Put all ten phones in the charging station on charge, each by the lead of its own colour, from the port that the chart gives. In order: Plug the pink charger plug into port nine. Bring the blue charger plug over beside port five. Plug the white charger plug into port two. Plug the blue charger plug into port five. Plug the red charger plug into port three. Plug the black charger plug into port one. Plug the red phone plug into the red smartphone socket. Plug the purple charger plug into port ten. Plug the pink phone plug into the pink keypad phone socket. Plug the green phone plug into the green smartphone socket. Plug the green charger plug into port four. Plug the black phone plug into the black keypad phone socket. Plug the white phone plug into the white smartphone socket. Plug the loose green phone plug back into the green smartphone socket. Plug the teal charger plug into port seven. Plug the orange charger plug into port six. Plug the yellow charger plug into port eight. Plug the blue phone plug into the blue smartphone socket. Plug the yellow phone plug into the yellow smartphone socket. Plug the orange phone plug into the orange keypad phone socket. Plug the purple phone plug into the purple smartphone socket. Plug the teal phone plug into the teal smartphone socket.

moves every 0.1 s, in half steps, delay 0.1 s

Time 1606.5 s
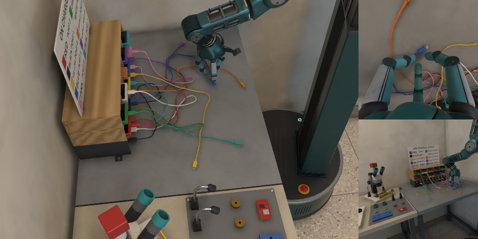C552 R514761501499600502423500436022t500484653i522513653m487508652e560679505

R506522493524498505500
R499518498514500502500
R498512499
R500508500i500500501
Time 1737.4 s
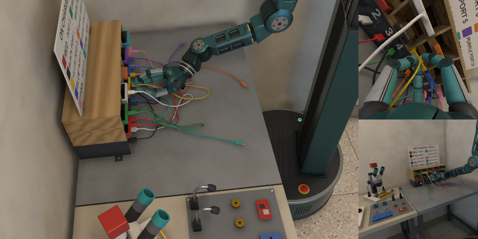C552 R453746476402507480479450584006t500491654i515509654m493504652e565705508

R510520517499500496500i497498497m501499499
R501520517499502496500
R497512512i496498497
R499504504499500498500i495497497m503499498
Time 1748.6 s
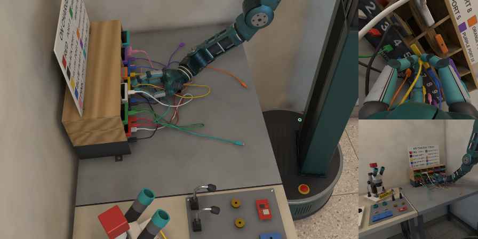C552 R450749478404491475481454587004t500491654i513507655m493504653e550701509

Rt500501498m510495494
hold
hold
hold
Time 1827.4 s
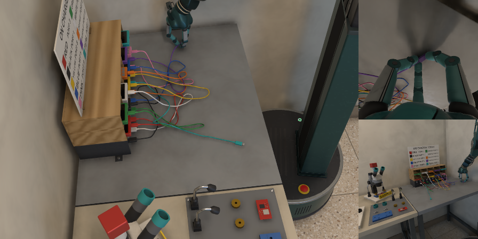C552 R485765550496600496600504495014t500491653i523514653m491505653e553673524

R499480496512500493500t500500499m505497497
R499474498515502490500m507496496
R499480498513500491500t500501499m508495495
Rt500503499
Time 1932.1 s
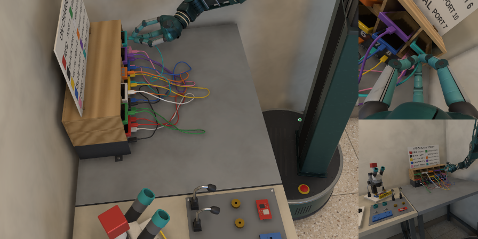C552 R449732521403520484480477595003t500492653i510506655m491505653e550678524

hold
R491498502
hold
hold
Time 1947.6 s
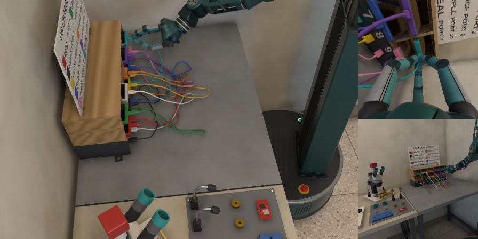C552 R448733522401510494488428569002t500491653i508505652m493504653e557681518

Rt500501500i498499500
Rt500502499
Ri496498500m502499499
Rt500503498i495497499
Rt500504498i494497498
Ri494496497
hold
R485498500
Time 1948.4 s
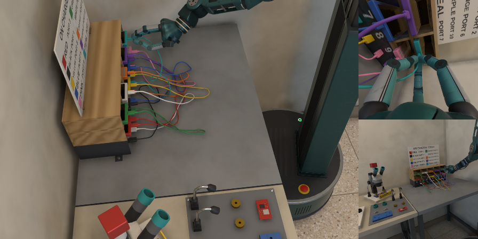C552 R448732521401510494488428569001t500491652i508504653m492505652e557681518

hold
hold
R490498499t500498500i502501499m499501500
R494498500t500491500i507504499m493504500
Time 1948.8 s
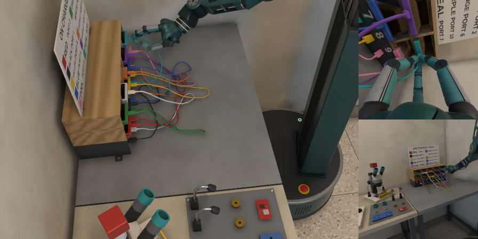C552 R448733521401510494488428569001t500491652i508504653m492505652e557681518

R498498501t500487500i511506499m489506500
R502500501t500488500i510506499m488507500
R506500500t500496500i504503500m495503500
Rt500501500m500500501
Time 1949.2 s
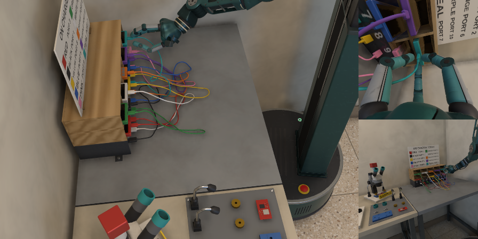C552 R448732521401510493488428569026t500478652i518510652m481511652e557682518

R506500502t500503500i499499501
Rm502499500
R510500501
R520498502
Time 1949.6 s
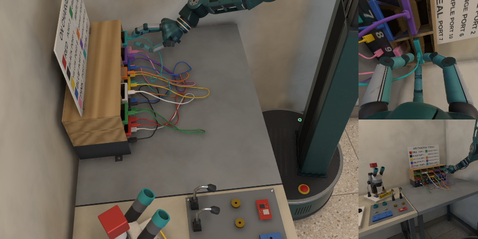C552 R449732522401510493488428569023t500481652i517510653m483510653e559682517

R532490503
R539480503
R543476504
R541474503
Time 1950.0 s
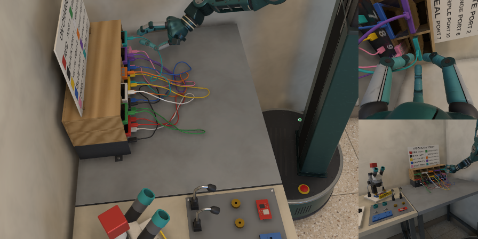C552 R457729522401510493488428569022t500481652i517510653m483510652e568684515

R524484503
hold
hold
hold
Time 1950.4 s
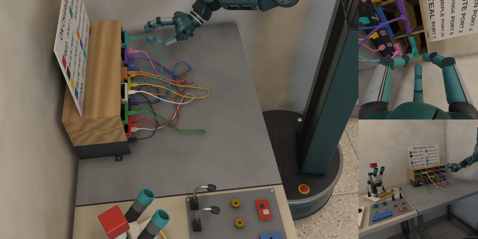C552 R460727523401510493488428569022t500481652i517510653m483510652e571684513

R500498500
hold
hold
hold
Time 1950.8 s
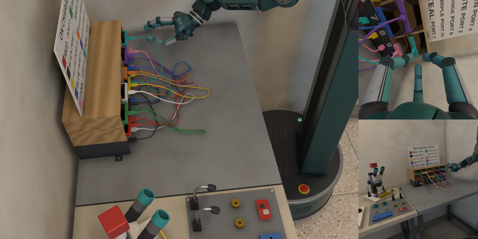C552 R460727523401510493488428569022t500481652i517510653m483510652e571684513

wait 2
R500492500e500492500
R500478500e500478500
R500468500e500466500
R500470500e500468500
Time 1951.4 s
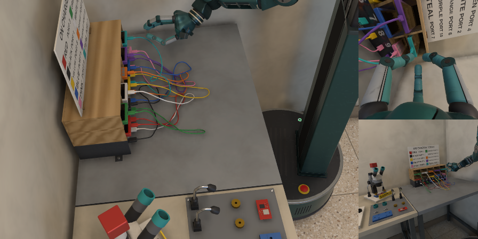C552 R460723523401510493488428569022t500481652i517510653m483510652e571680513

R500484500e500482500
hold
hold
hold
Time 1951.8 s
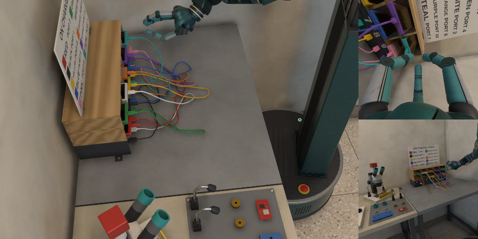C552 R460721523401510493488428569022t500481652i517510653m483510652e571678513

hold
R523458484494502498500
R549426466487504496500
R566450452466506495500
R567494446446510493500
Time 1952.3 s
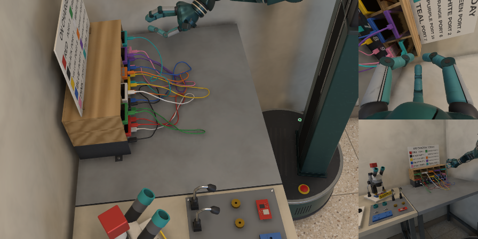C552 R467712518401512495488434574022t500481652i517510653m483510652e583678508

R560518448436512490500
R551522452435512488500
R545524452435512486500
R543524452437510486500
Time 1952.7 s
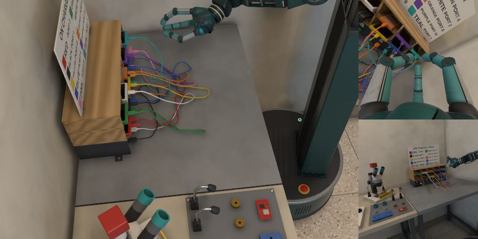C552 R479715508402518497492474596022t500481652i517510653m483510652e593677505

R544524448436508484500
R544524446436506482500
R544528440439502481500
R543530437443500480500
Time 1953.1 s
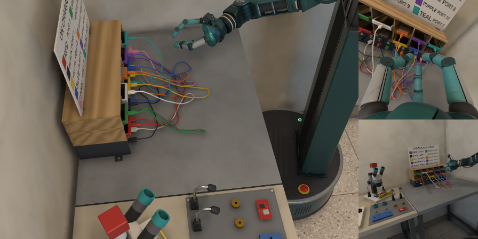C552 R488721496405529492498521598022t500481652i517510653m483510652e600676505

R540530441459496482500
R533526451476496489500
R519516470489496495500
hold
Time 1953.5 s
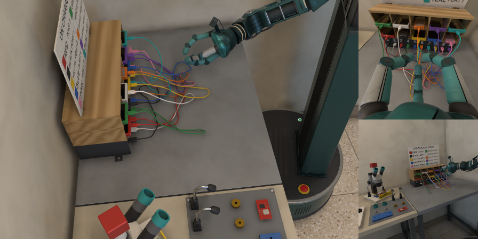C552 R496727484408536482501546589022t500481652i517510653m483510652e602675509

hold
hold
hold
hold
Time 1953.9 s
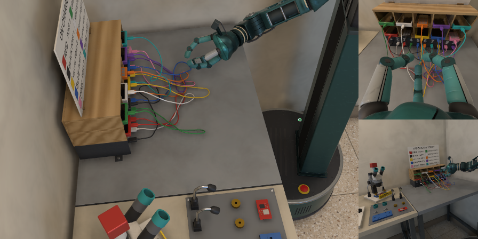C552 R496727484409536481500547588022t500481652i517510653m483510652e602675509

hold
hold
hold
hold
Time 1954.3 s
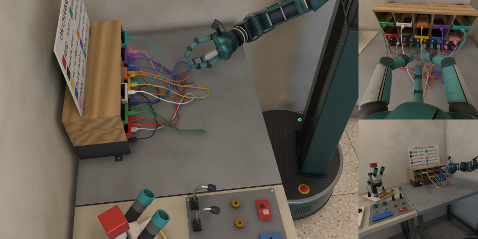C552 R496727484409536481500547588022t500481652i517510653m483510652e602675509

hold
hold
hold
hold
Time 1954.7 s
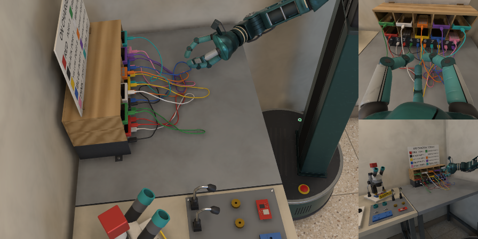C552 R496727484409536481500547588022t500481652i517510653m483510652e602675509

done
